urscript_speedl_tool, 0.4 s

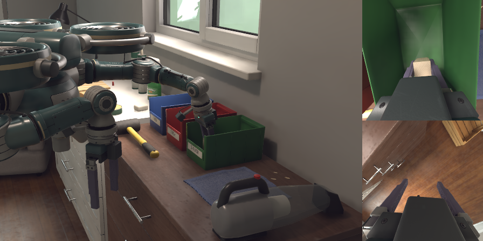R -174 481 884, 0 100 0, -34 0 -94, 80. L 110 556 1364, 23 97 11, 43 0 -90, 36. Camera 1445, 0 32 95, 100 -1 0

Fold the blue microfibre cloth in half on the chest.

speedl(in_tool([0.000, 0.000, 0.000, 0.00, 0.00, 0.00]), a=5) # right
rq_move(0) # right
speedl(in_tool([0.000, 0.000, 0.001, 0.00, 0.00, 0.00]), a=5) # left
rq_move(70) # left
